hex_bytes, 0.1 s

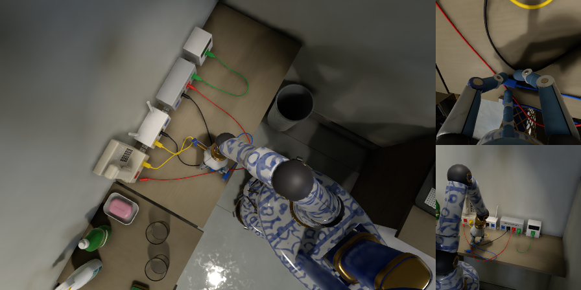R -38 1328 74, -22 95 -20, 85 29 44, 25, tips 0 -9 146, 16 10 147, -29 17 147. Base. Camera 1360, -1 99 11, 100 1 0

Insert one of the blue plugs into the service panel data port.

7ED80F81D8337EC7FAD12800800800800800800800800800800800800
